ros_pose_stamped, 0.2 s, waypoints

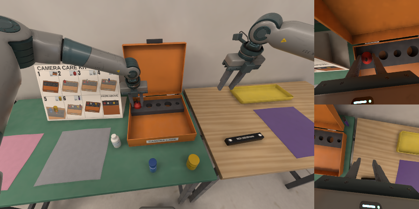R 627 -328 209, 20 2 -98, 10 -99 0, 47. L 672 114 54, 20 2 -98, 11 -99 0, 41. Base. Head 0 44. Camera 138 -1 561, 72 0 -69, 0 -100 0
right_pose: {position: {x: 0.6271, y: -0.3279, z: 0.2086}, orientation: {x: -0.994, y: -0.050, z: -0.099, w: 0.004}}
right_gripper: {position: 0.0466}
left_pose: {position: {x: 0.6717, y: 0.1143, z: 0.0540}, orientation: {x: -0.993, y: -0.053, z: -0.101, w: 0.006}}
left_gripper: {position: 0.0413}
base: {forward: 0.0000, left: 0.0000, turn_left: 0.000}
head: {pan: -0.001, tilt: 0.760}

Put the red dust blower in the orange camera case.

right_pose: {position: {x: 0.6272, y: -0.3279, z: 0.2085}, orientation: {x: -0.994, y: -0.050, z: -0.099, w: 0.004}}
left_pose: {position: {x: 0.6707, y: 0.1145, z: 0.0511}, orientation: {x: -0.994, y: -0.048, z: -0.100, w: 0.006}}
left_gripper: {position: 0.0523}
base: {forward: 0.0001, left: 0.0000, turn_left: 0.000}
head: {pan: -0.003, tilt: 0.758}
